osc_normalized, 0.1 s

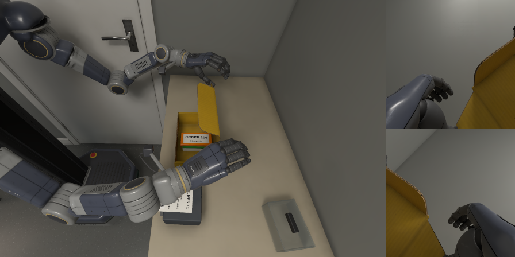R 731 -209 210, 72 35 -60, 54 26 80, 58, tips 9 10 124, 21 83 125, 4 83 125, -12 84 121, -28 86 109. L 732 107 210, 73 -34 -60, -53 27 -80, 58, tips 10 -10 124, 21 -83 126, 4 -83 126, -12 -84 121, -27 -86 109. Base. Camera 622 -420 615, 3 60 -80, 100 0 3

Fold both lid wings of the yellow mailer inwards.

[-0.045, 0.034, 0.000, 0.000, -0.005, 0.050, -0.21, 0.000, 0.000, 0.000, 0.000, 0.000, 0.000, 0.000, 0.000, 0.000, 0.000, 0.000, 0.000, 0.000, 0.000, 0.000, -0.041, -0.032, 0.000, -0.006, -0.003, -0.049, -0.21, 0.007, 0.002, 0.002, 0.000, 0.000, 0.000, 0.000, 0.000, 0.000, 0.000, 0.000, 0.000, 0.000, 0.000, 0.000, 0.000, 0.000, 0.000]
